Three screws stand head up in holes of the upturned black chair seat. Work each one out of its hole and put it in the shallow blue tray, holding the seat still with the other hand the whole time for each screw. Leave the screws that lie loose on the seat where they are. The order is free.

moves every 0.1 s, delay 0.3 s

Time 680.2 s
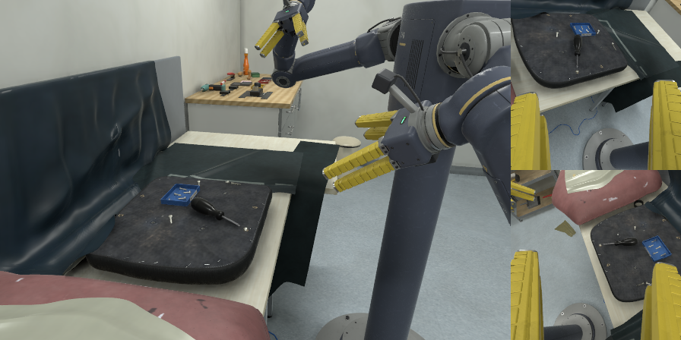C522 R517511512471558424420529552110e530541614 L541548394445549568553458574110e627587359

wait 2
L498500501
L494500502
L490500504
L487500505500501501500
L484500506e489498498
L480499508501501501500e486497497
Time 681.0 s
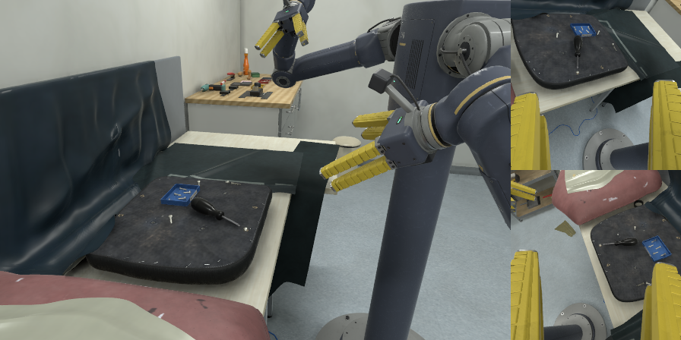C522 R517511512471558424420529552110e530541614 L539548395445549568553458573110e626587359

L476499510500501502500e483497497
L474500512500501502500e481497497
L472500514500501502500e479496497
L470500515e477495497
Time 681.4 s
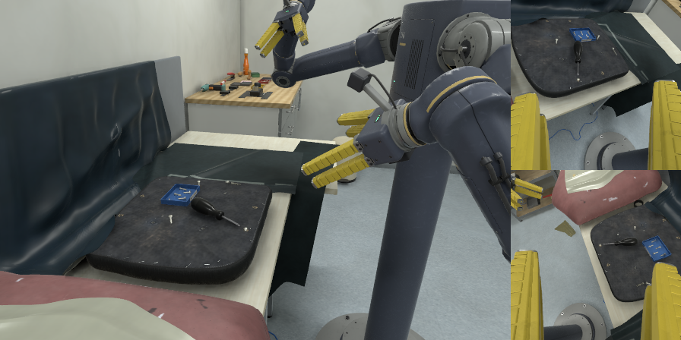C522 R517511512471558424420529552110e530541614 L532548398445547569555459572110e621586358

L468501517499501502500e476493496
L467501519e475492496
L466501520499500502500e474491496
L466502522498501502500e474489496
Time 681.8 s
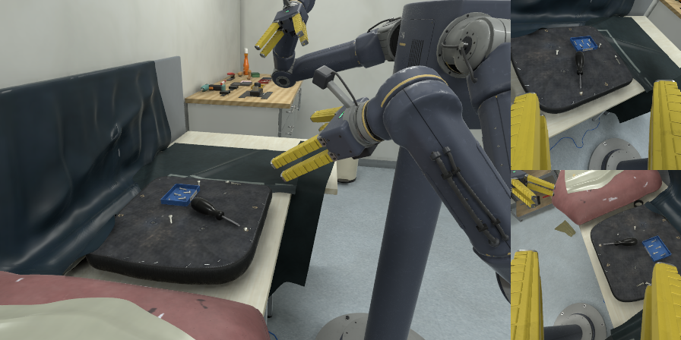C522 R517511512471558424420529552110e530541614 L517548405446547570558461571110e608583356

L466503523498501502500e474488496
L466504523497500503500e475487496
L468506522497500503500e476486496
L469507522496500503500e476484496
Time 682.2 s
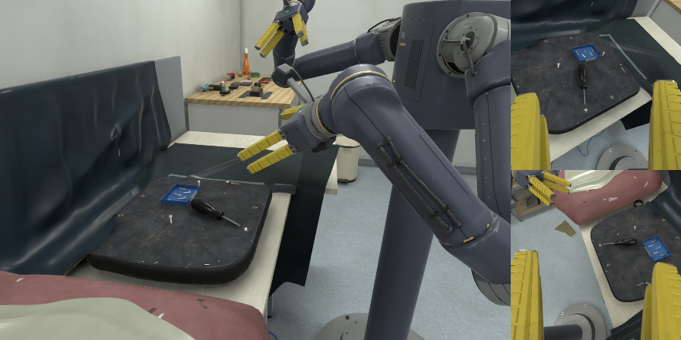C522 R517511512471558424420529552110e530541614 L502549415446548570560464571110e597578354

L470508521496500503500e477483496
L472509520496499503500e478482495
L474511518496499502500e480481495
L476512515495499503500e481481495
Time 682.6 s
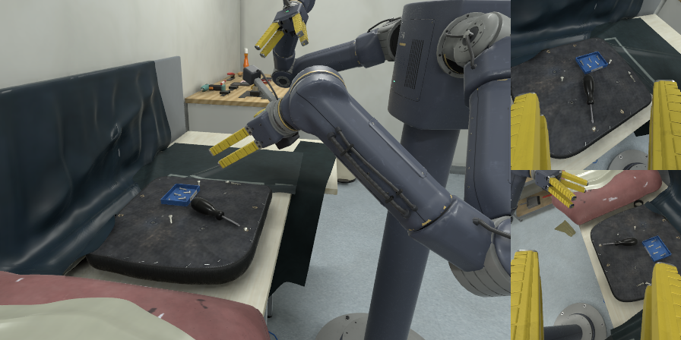C522 R517511512471558424420529552110e530541614 L489552424445550567562470573110e586571352

L477512513494500503500e483480495
L479513510495500503500e485480495
L481514508495499503500e487480495
L483514505495499503500e489481495
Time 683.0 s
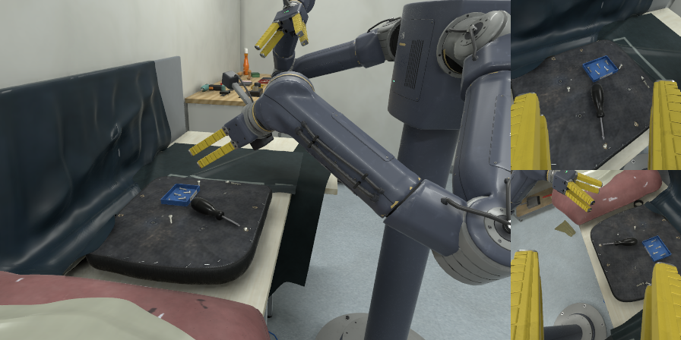C522 R517511512471558424420529552110e530541614 L478557431443553563562478575110e577562350

L485514503495499503500e490481495
L486514501495499503500e491482495
L489513499495499503500e493483496
L490512497495499502500e494485496
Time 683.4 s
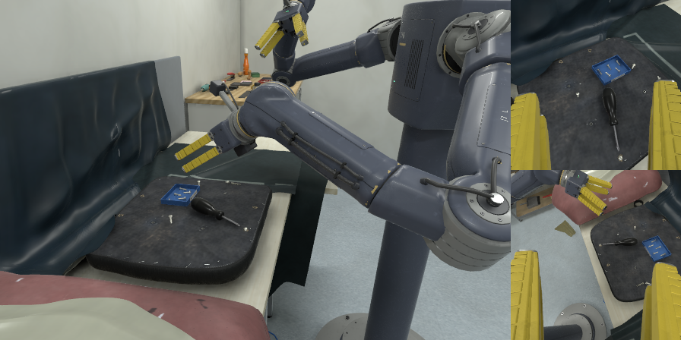C522 R517511512471558424420529552110e530541614 L471563434440554559563485577110e573556348

L491511496496500502500e495486496
L492510496496500502500e496487497
L494509495497499502500e497489497
L496508495497499501500e498491497
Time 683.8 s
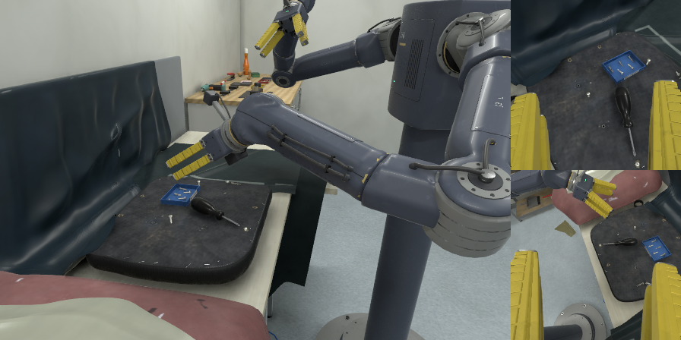C522 R517511512471558424420529552110e530541614 L466568433438556554562493578110e569549347

L497506496498500501500e498492498
L497505497498500501500e498494499
L498503498e499496499
L499501499
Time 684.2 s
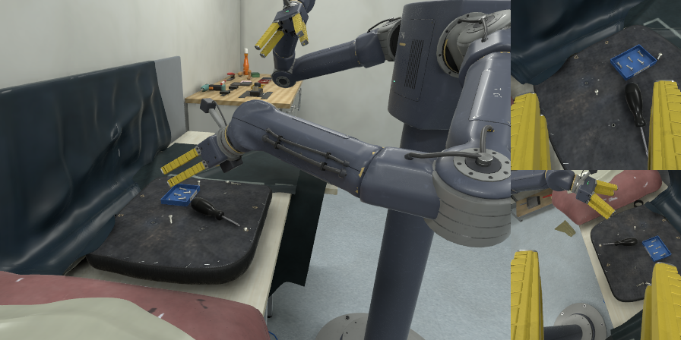C522 R517511512471558424420529552110e530541614 L464572431436557551562498579110e568544345

hold
hold
R499507498500499501488 L497504502498500497474
R497517496501497501475 L493510505495500494460
R494530493501494502500 L487516510492500490460
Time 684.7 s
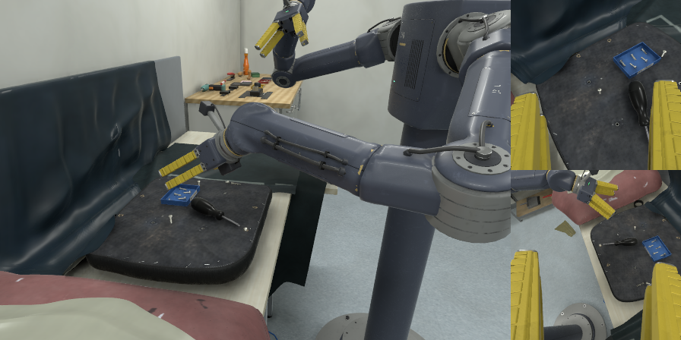C522 R517511512471558424420529552110e530541614 L463573430436557550562500579110e567542345

R492540491501493503462 L483522513489500486460
R491546489501492504500 L481525515487500483460
R491548488502491504460 L481526516486500482460
R491548488502491504466e518531497 L481526515485500482460
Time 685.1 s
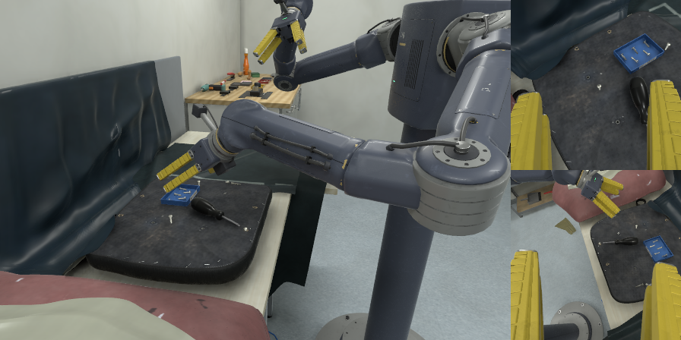C522 R516518510474558423417527548110e533547615 L460577433441566547562500579101e561541349

R490548489502492504466e518530496 L481527515485500482460
R491549489502492504500 L482527515486500482471
R491549489502491504480 L483527514486500483500
R491549488502491504500 L485526512487499485500
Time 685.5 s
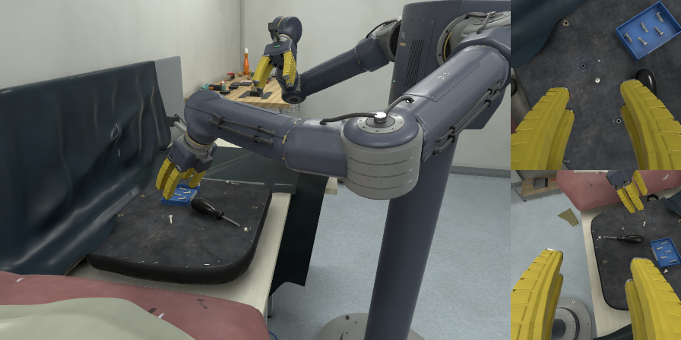C522 R511541505482559421409520536059e542563613 L451590440463588529562500578041e536535370

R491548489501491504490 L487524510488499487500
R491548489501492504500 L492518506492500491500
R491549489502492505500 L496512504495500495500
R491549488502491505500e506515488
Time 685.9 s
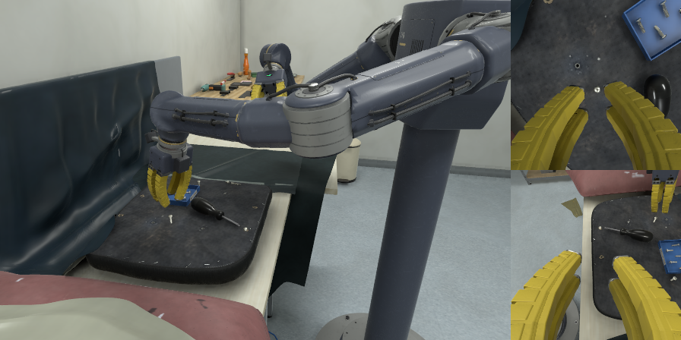C522 R507562500489560421404514524032e548572612 L444602446487598512562499579020e521531394

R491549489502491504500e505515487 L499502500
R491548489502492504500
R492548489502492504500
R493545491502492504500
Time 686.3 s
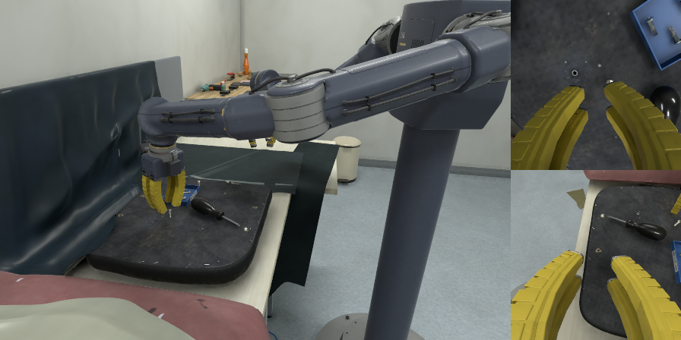C522 R503583495496561421401507510031e551578607 L442606447494600505562500579020e519531400

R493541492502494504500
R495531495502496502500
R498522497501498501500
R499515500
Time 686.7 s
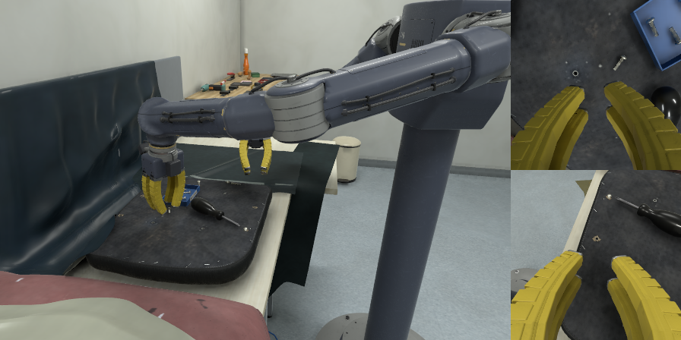C522 R500603490503563423400502498031e551582602 L442606447493600505562500579020e519531400

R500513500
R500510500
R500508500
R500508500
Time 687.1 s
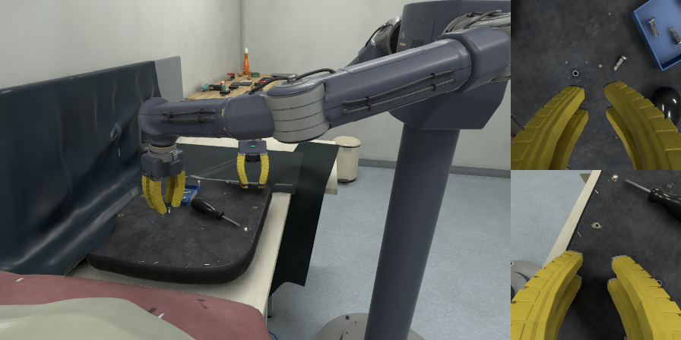C522 R499612489504564423400500495031e552584600 L442606447493600505562500579020e519531400

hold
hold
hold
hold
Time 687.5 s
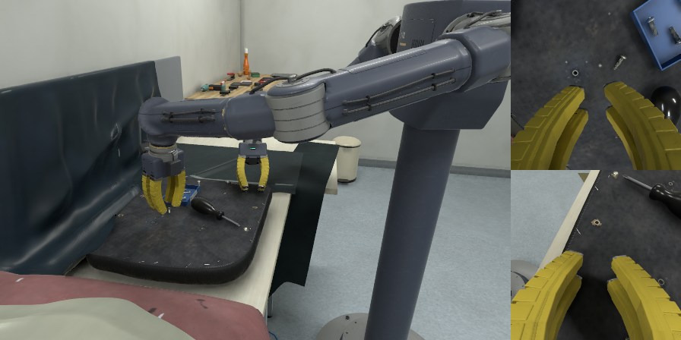C522 R499613489503564423400499495030e552584600 L442606447493600505562500579020e519531400

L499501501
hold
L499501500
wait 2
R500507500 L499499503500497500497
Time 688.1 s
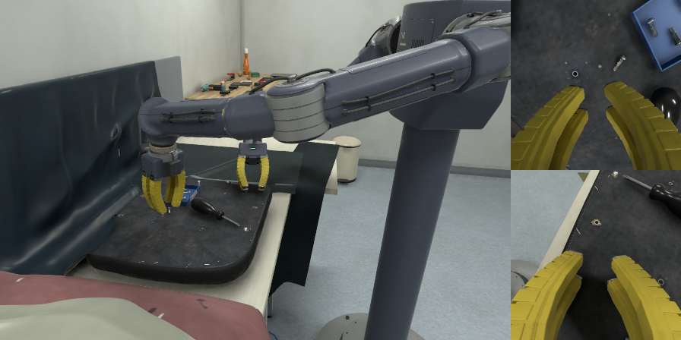C522 R499613489503564423400499495030e552584600 L442606447493600505562500579020e519531400

R500506500 L499498506500491500500
L499498509500482499500
L499499509500475499500
L499500508499471499500
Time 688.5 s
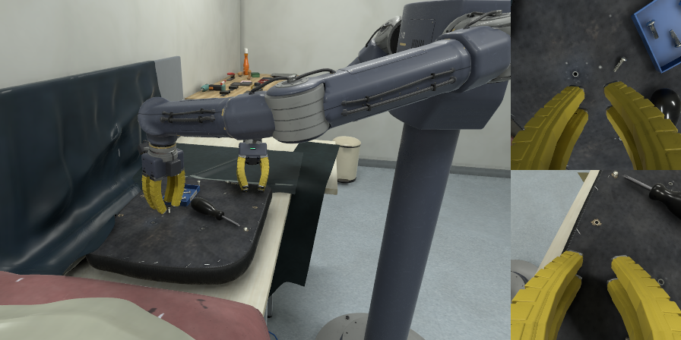C522 R499613489503564423400499495030e552584600 L442606448493600505557500582020e518531401

L499501506499469499500
L500502506500468500500
L500502504500468500500
L499501503500468499500
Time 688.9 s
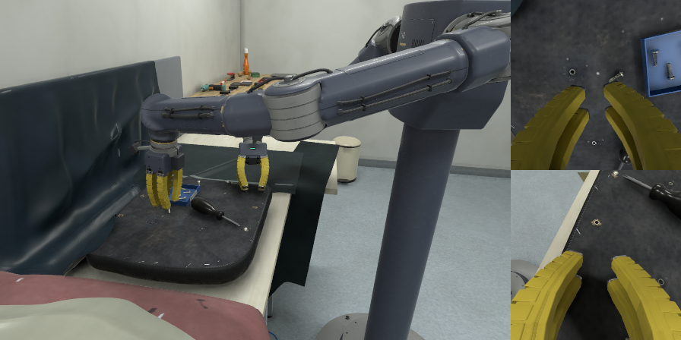C522 R499613489503564423400499495030e552584600 L441605452493600501519500598019e517532405

L499501504500468499497
L499502504500468500500
L499502503499468500500
L500502503500467500500
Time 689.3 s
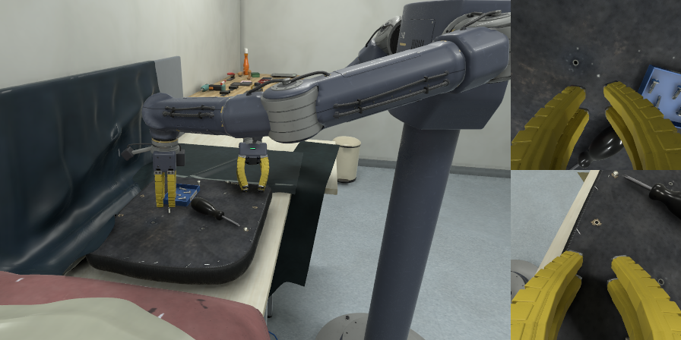C522 R499613489503564423400499495030e552584600 L441606453494600499471500596019e517533409

L500502503500468500500
L500502503500468500500
L500502503500468499500e500507511
L499502502500468499500e500506510
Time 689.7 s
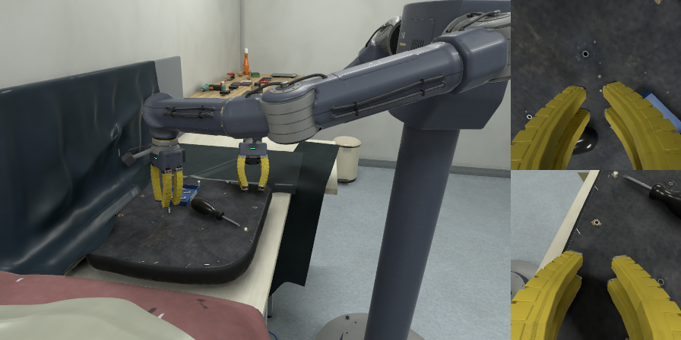C522 R499613489503564423400499495030e552584600 L441606454495600496434500575017e517535411

L499502502500468500500e498499508
L500502503500468500500
L500502502500468500500
L499503502500470500500
